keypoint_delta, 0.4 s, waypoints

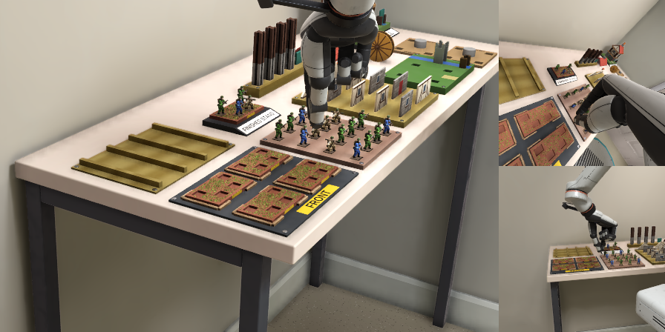R 120 420 1184, 1 100 3, -2 -3 100, 0, tips 21 58 177, 23 76 178, 9 62 97, -14 58 87, -30 57 78. Camera 501, 2 40 92, 100 -5 0

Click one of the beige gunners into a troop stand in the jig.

R528510528498501494497500503t500491500i499509500m500500505r500499505l500498505
